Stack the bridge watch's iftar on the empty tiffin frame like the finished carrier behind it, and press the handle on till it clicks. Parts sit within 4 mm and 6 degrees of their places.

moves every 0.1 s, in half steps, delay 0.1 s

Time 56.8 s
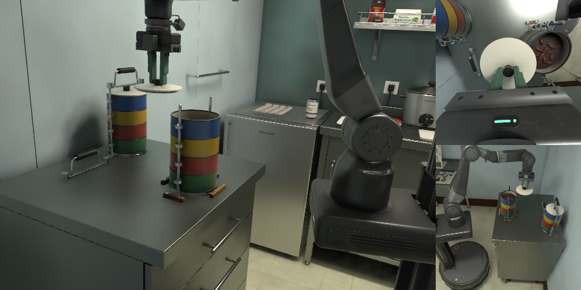C517 R463534492500600500589500455023e554456470

R592498457
R588516461
R568526470
R546528480
R522518491
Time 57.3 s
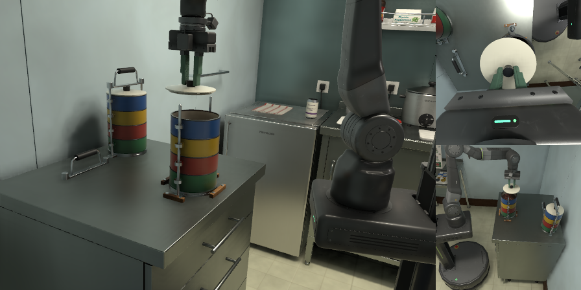C517 R484536482500600500589500455023e572451467

hold
hold
R501520499
R501542499
R501550499
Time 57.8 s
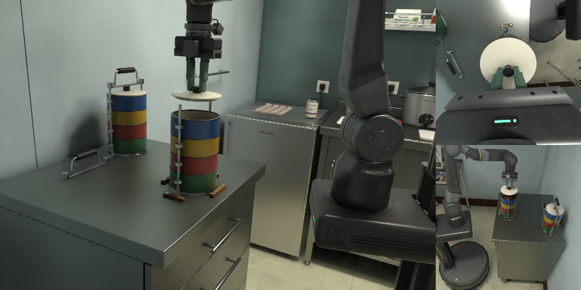C517 R486541481500600500589499455023e571451467

R500544500
R503534500
R503524500
R503510500
hold
